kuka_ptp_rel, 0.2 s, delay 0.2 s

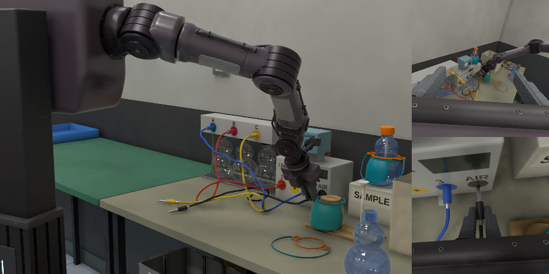R joints 50 67 -81 80 -29 -23 111, 555 -475 56, 49 -19 -85, -36 -93 0, 13. L joints 29 67 -17 108 -42 48 -109, 493 158 478, 15 -99 -7, -98 -16 13, 110. Torso joints 811. Base. Camera -958 -907 522, 87 45 -18, 46 -89 0

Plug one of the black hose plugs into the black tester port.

R: PTP_REL {A1 0.85, A2 -2.50, A3 0.49, A4 -4.39, A5 -0.82, A6 1.43, A7 -1.34}
R: GRIP(0.0)
L: PTP_REL {A1 0.84, A2 -0.38, A3 -0.75, A4 -0.50, A5 -0.40, A6 -0.13, A7 -0.26}
SET_base({forward -0.1, left 0.0, turn_left -0.05})
